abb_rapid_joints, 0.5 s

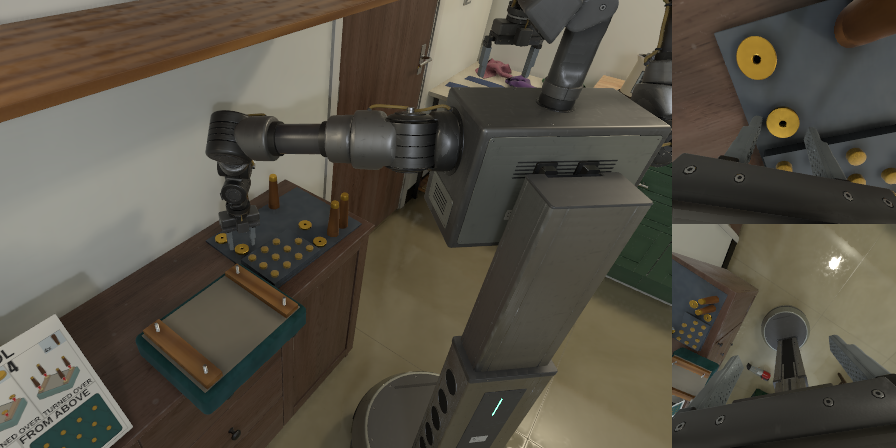R joints 160 8 -123 113 -40 55 -160, 381 -70 581, 0 0 -100, 0 -100 0, 110. L joints 70 69 -117 76 -44 3 116, 380 620 40, 0 0 -100, 28 -96 0, 55. Torso joints 875. Base. Camera -652 525 970, 76 -14 -64, -14 -99 6
T_ROB_R: MoveAbsJ [159.6,8.2,-122.9,113.1,-40.0,55.4,-159.9], vmax, fine, tool0;
T_ROB_R: g_MoveTo 110.0;
T_ROB_L: MoveAbsJ [69.9,69.2,-117.3,76.2,-43.5,3.0,116.1], vmax, fine, tool0;
T_ROB_L: g_MoveTo 55.1;
Set_torso [875.2];
Set_base [0.0,0.0,0.0];

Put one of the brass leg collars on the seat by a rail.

T_ROB_R: MoveAbsJ [159.6,8.2,-122.9,113.1,-40.0,55.4,-159.8], vmax, fine, tool0;
T_ROB_L: MoveAbsJ [68.4,68.4,-117.3,74.9,-42.1,3.3,116.1], vmax, fine, tool0;
Set_base [0.1,0.0,0.0];
